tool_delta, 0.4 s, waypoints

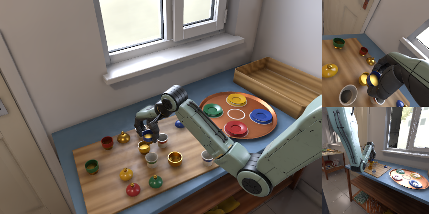R -79 673 704, -1 100 0, -73 -1 69, 46, tips 19 23 149, 31 88 150, 8 88 150, -13 51 68. Base. Camera 1543, -3 60 80, 100 4 0

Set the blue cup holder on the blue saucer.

R408457503501499517486t500508499i499496499m500496499r500500500 B500500500
